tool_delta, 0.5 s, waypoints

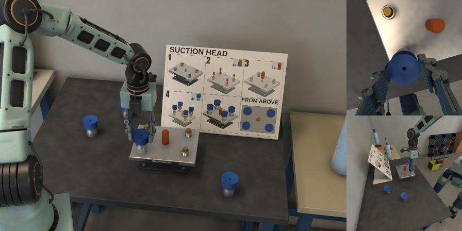R -99 965 1061, 0 100 0, 98 0 -18, 50. Base. Camera 1930, 0 64 77, 100 0 0

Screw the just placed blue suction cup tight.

R499501500500500511491 B500500500
